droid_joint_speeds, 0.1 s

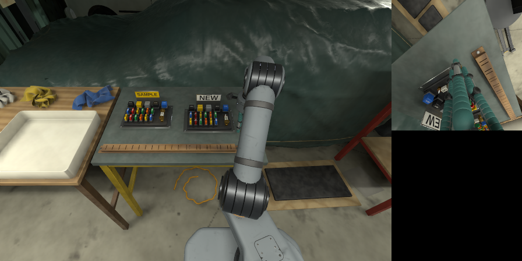R joints -20 34 45 81 -17 62 51, 632 -56 72, 0 0 -100, -99 -14 0, 24. Torso joints 783. Base. Head 0 49. Camera 18 169 755, 66 0 -75, 0 -100 0

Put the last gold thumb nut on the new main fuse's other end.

[0.30, -0.54, 0.12, -0.37, -0.07, 0.25, -1.40, 0.86, 0.001, 0.000, 0.000, 0.00, 0.00, 0.00]
